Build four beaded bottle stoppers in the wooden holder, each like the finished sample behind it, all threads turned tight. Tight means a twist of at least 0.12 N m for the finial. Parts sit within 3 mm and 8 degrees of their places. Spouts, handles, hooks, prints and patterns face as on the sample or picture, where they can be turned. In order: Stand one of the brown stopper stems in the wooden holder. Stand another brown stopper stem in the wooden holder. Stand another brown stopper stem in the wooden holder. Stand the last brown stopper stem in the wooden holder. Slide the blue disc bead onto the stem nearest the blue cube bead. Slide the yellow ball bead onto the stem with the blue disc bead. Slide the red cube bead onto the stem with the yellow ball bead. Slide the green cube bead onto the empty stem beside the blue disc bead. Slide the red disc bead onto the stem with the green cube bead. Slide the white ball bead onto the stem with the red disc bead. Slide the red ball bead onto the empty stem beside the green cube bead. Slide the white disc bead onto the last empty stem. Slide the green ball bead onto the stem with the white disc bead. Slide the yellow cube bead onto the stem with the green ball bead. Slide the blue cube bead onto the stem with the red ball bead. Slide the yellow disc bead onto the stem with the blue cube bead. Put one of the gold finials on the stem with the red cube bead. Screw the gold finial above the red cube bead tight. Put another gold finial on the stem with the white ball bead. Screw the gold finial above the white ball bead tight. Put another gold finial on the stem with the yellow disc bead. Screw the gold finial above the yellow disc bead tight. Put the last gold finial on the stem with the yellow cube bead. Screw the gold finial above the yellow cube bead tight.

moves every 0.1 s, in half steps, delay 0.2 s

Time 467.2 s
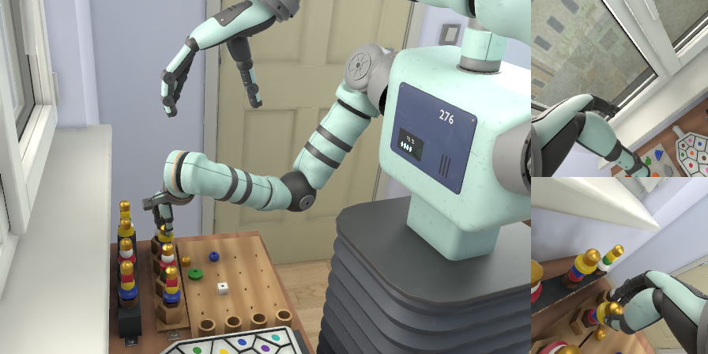C526 R457644470500600500450500587018t513524604i520554605m505555605e527626488 L488543382500600500593500537081t513510603i518411604m503410605e565509339

R501496502500426500500
R502496501500416500500t500498500
R505498503498412499500t500498500
R503498503498412499500i500501500e477434623
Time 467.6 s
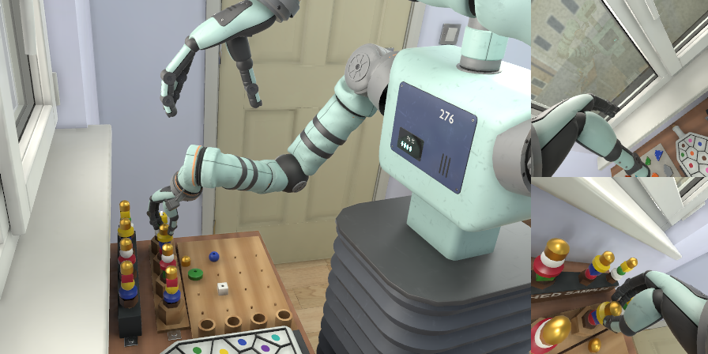C526 R457644471500600501413499549024t512521604i520557605m505559605e523622514 L488543382500600500593500537081t513510603i518411604m503410605e565509339

R502496499498412499500m501500500
R502494499498412499500
R501494502498412499500
R501494502498422501500
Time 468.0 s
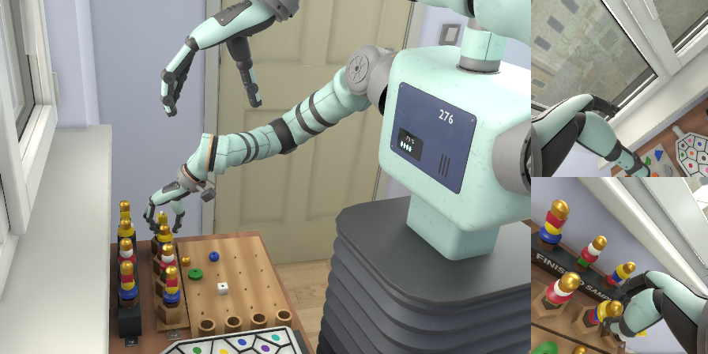C526 R457644471501600501401501484026t512520604i520558605m505559605e520608537 L488543382500600500593500537081t513510603i518411604m503410605e565509339

R500494500498440501500
R500494500498460501500
hold
hold
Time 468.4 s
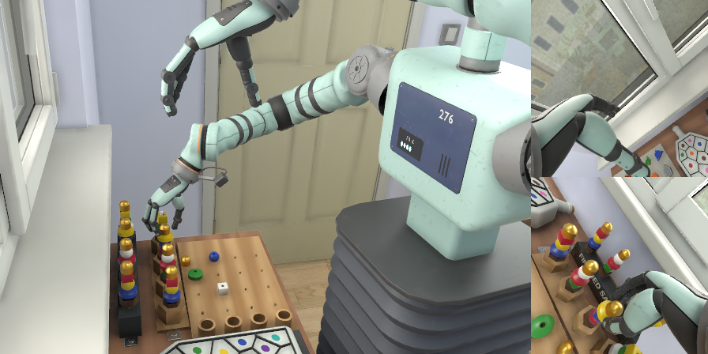C526 R457644471500600501418501443026t512520604i520558605m506559605e518600544 L488543382500600500593500537081t513510603i518411604m503410605e565509339

hold
Rt500503500i500499500m500497500
Rt500505500i500497500m500495500
Rm500495500
Rt500504500i500497500m500495500
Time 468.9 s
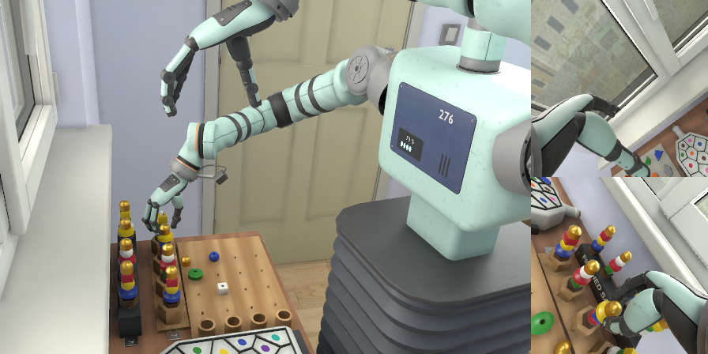C526 R457644471500600500420500440024t512521604i520558605m506557605e518599545 L488543382500600500593500537081t513510603i518411604m503410605e565509339

Rt500499500i500497501m500499500
Ri500497501
Rt501506498i499499499m499496498
Rt502521493i499492497m499489496
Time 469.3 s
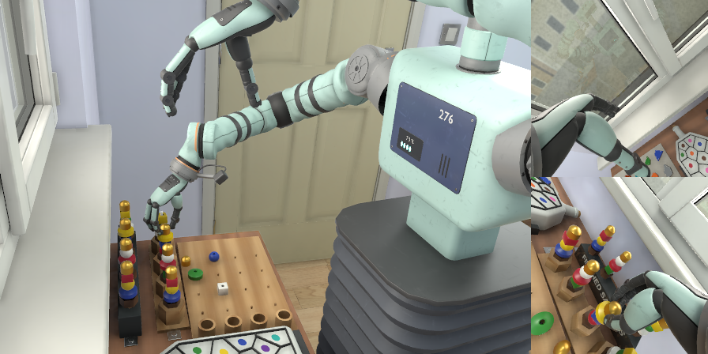C526 R457644471500600500420500440019t512523605i520554605m506554606e518599545 L488543382500600500593500537081t513510603i518411604m503410605e565509339

Rt504531487i498488495m499485493
Rt502524491i499489497m500488495
R501496498500502500500i498489496
R503496497500516500500t502521492
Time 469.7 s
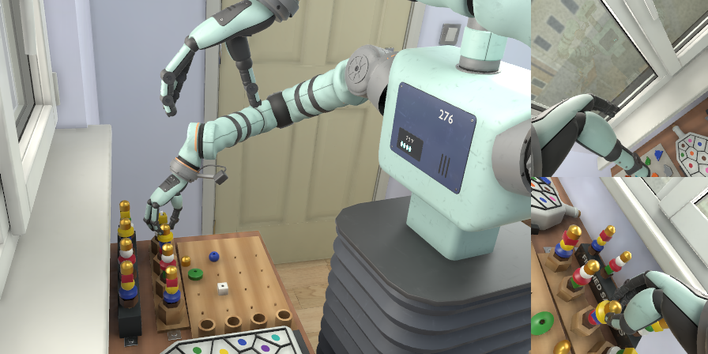C526 R457644471500600500420500440014t513527604i520554605m505553605e518599545 L488543382500600500593500537081t513510603i518411604m503410605e565509339

R504496499500534500500t502520492i498490496
R504496499500554500500t502519493i498491497m499489495
R502496499500572500500t502520492
R503496497500578500500t502522492i498490497m499488495
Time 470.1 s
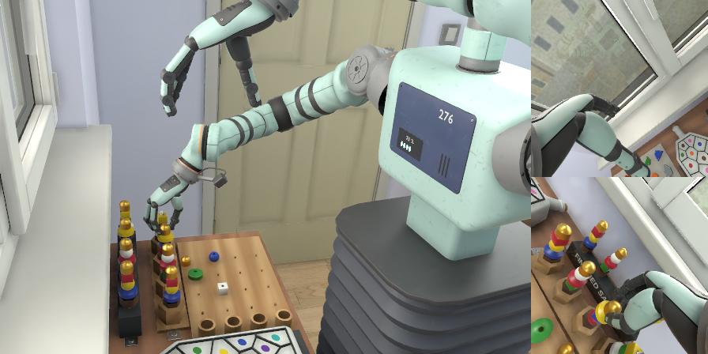C526 R457644471501600500408501462015t513526604i520553605m506553605e519603542 L488543382500600500593500537081t513510603i518411604m503410605e565509339

R503498497502578501500
R503498497502568501500t502521492
R503496497502554499500t502520492m499489495
R502496499502532499500t502519493i499491497
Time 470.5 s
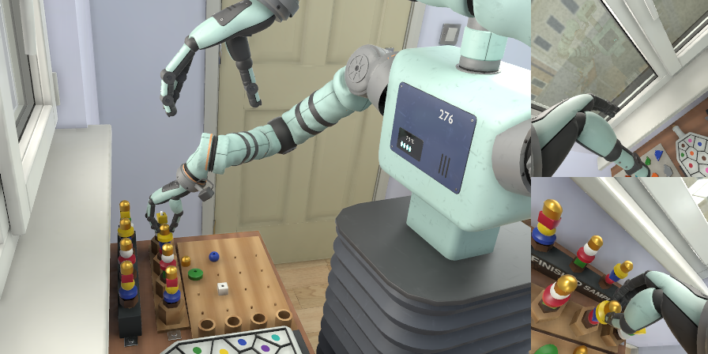C526 R457644471500600500401500512014t513526604i520554605m506553605e519611533 L488543382500600500593500537081t513510603i518411604m503410605e565509339

R502498499t501518493
hold
hold
R502496499500520500500
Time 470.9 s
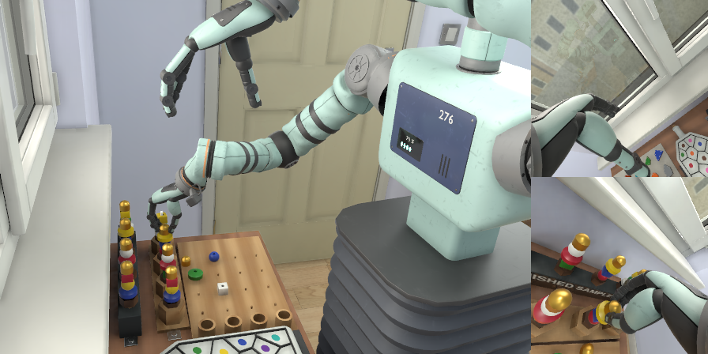C526 R457644471500600501405500531014t513526604i520554605m505553605e520617524 L488543382500600500593500537081t513510603i518411604m503410605e565509339

R502496499500544500500
R501496498500566500500
R501496498501584502500t502519493
R503496497502580501500
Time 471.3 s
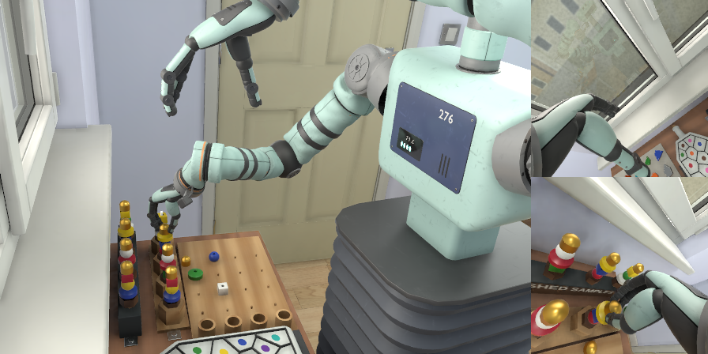C526 R457644471501600500414500551014t512526604i520553605m505553605e521620518 L488543382500600500593500537081t513510603i518411604m503410605e565509339

R505498496502566499500
R504498499502538499500
hold
hold
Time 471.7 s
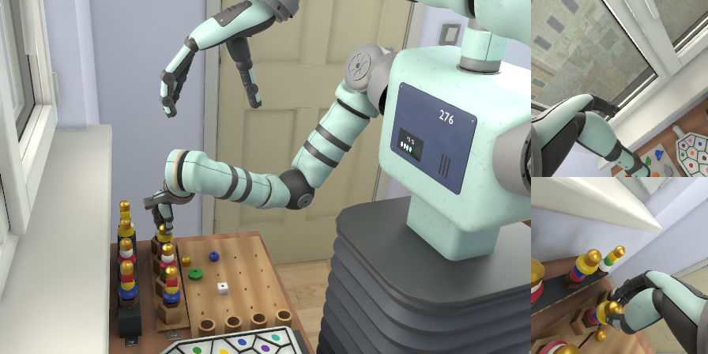C526 R457644470501600500454500589014t511526604i520553605m505553605e527626488 L488543381500600500593500537081t513510603i518411604m503410605e565509339

R502498501t504520493
hold
hold
Rt502510497i499496499m500494498
Rt499500500i500499500m500499500
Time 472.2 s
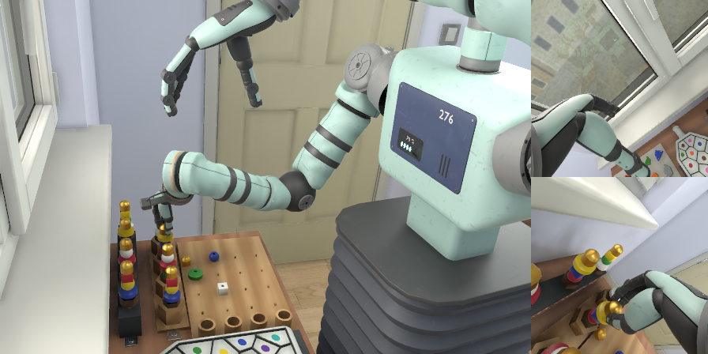C526 R457644471501600500454500589014t511526604i520553605m505553605e527626488 L488543382500600500593500537081t513510603i518411604m503410605e565509339

R502498501500496500500t500499500i500501500m500501500
R502498501500488500500t500499500i500502500m500502500
R502496501498472501500t500499500i500503500m500502500
R501496502498456501500t500498500i500503500m500503500
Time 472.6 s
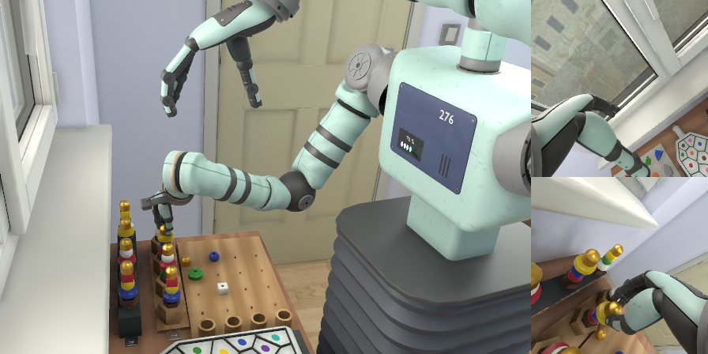C526 R457644471501600501452500588018t511524604i520554605m505554606e527626490 L488543382500600500593500537081t513510603i518411604m503410605e565509339

R501496502500438500500t500497500i500503500m500503500e477484610
R502496501500422500500t501497500m500503500
R503498503498414499500
R502496501498410499500t502498500
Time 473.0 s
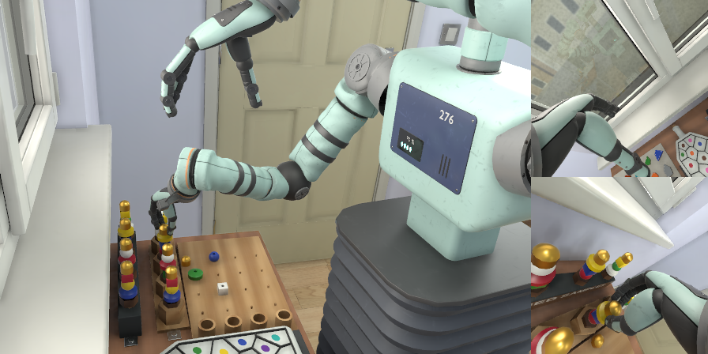C526 R457644471500600501422499562023t511522604i520558605m505558606e523623512 L488543381500600500593500537081t513510603i518411604m503410605e565509339

R502496501498410499500
R502496501498412499500
R502494499498412501500
R500494500498414501500
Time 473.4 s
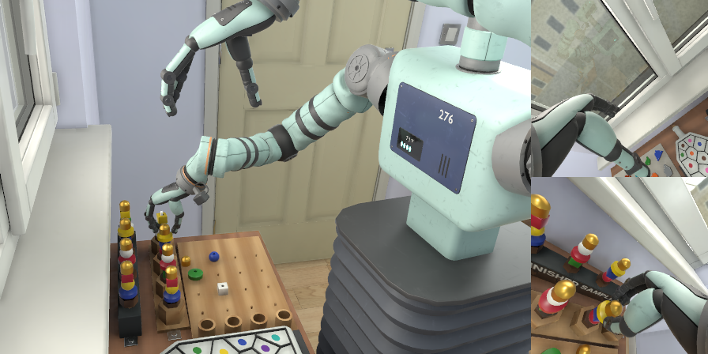C526 R457645471501600501400500508026t512520604i520559605m505559606e520613531 L488543382500600500593500537081t513510603i518411604m503410605e565509339

R501494502498430501500
R500492500498450501500
R500494500498474501500
hold
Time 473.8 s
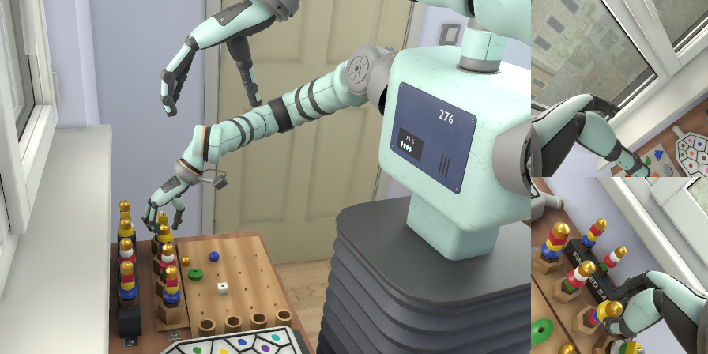C526 R457644471500600501416501446027t513520604i520559605m505559606e518599545 L488543382500600500593500537081t513510603i518411604m503410605e565509339

hold
hold
Rt500504500i500496500m500494499
hold
Rt500504500i500496500
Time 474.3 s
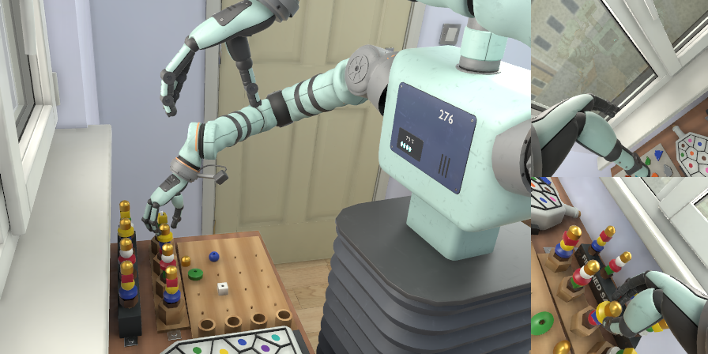C526 R457644471500600500420500440027t513520604i520559605m505559606e518598546 L488543382500600500593500537081t513510603i518411604m503410605e565509339

Rt500504500i500496500m500496500
Rt500504499i500499499m500498499
Rt501513496i499495498m500494497
Rt502522492i498491497m499490495
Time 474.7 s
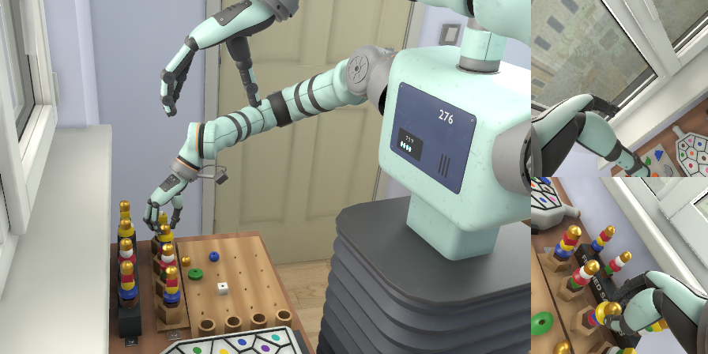C526 R457644471500600500420500440018t513523604i520554605m505554605e518598546 L488543382500600500593500537081t513510603i518411604m503410605e565509339

Rt503525490i498488497m499488495
R502496499500508500500t503525490i498487496m499487495
R502496499500524500500t503525489i498486495m500486494
R503498497500544500500i498486495
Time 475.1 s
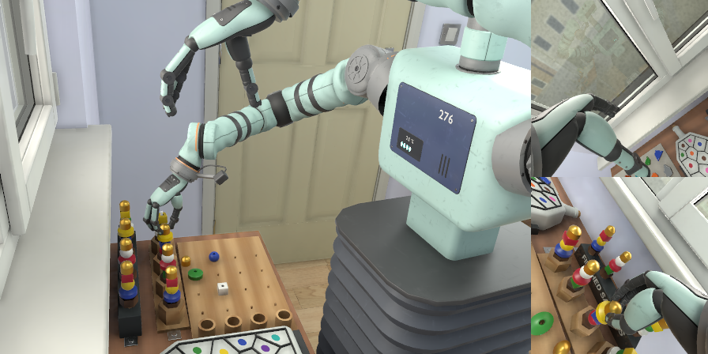C526 R457644471500600500418500442014t512526604i520553605m505553605e518599545 L488543382500600500593500537081t513510603i518411604m503410605e565509339

R503498497500564500500t504524490i498487496
R504496499500576500500t505525490
R503498497500580500500
R503498497502574499500t507523491i498490496m498487495
